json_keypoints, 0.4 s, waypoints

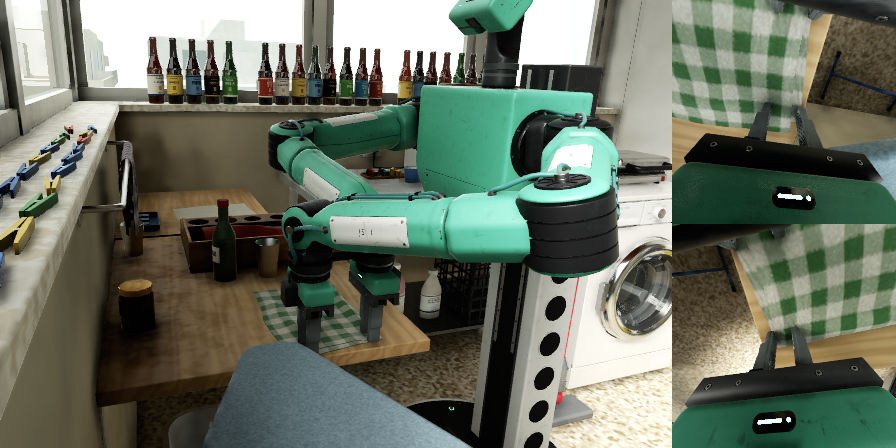R 436 194 15, 0 -2 -100, -6 -100 2, 23. L 552 196 14, 0 -3 -100, 5 100 -3, 36. Camera 827 925 450, -38 -88 -28, -92 39 3
{"right": {"points": [435.6, 196.9, 134.6, 436.9, 215.6, 14.1, 434.6, 172.8, 15.1]}, "left": {"points": [552.3, 200.3, 134.1, 553.9, 224.2, 13.3, 550.8, 168.2, 15.2]}}

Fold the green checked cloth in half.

{"right": {"points": [436.3, 197.0, 132.6, 437.7, 220.0, 11.9, 434.7, 167.3, 13.4]}, "left": {"points": [552.4, 200.6, 132.1, 553.6, 223.9, 11.1, 550.5, 167.9, 13.3]}}
